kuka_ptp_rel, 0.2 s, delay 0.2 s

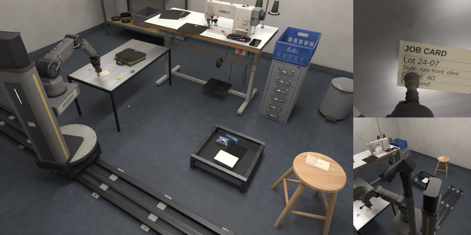R joints 4 75 6 64 -8 41 116, 644 -6 -1, 0 0 -100, 93 -38 0, 0. Torso joints 267. Base. Camera -1200 -1113 1191, 75 16 -64, 20 -98 0

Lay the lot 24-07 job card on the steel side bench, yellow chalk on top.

GRIP(40.0)
